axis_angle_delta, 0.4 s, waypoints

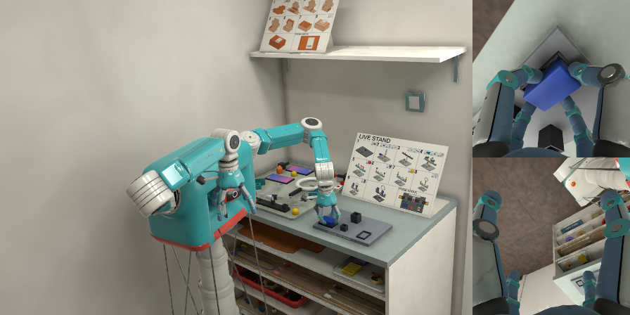R 285 -210 335, 0 0 -100, 0 100 0, 126, tips 0 -73 123, 72 0 123, 0 72 123, -72 0 123. L 365 321 41, 1 2 -100, -97 23 -1, 55, tips 0 34 122, 22 0 123, 0 -35 123, -23 0 123. Base. Camera 1040 -1264 961, -53 78 -34, 84 53 -11

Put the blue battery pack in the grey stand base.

right position: 0.0 0.0 0.0
left position: 0.0 -0.1 0.4; rotation: 0.90 -0.25 0.35 0.1; gripper: 6.8; thumb: 0.0 0.9 0.0; index: 1.3 0.0 0.0; middle: 0.0 -0.8 0.0; ring: -1.2 0.0 0.0
base: 0.0 0.0 0.0
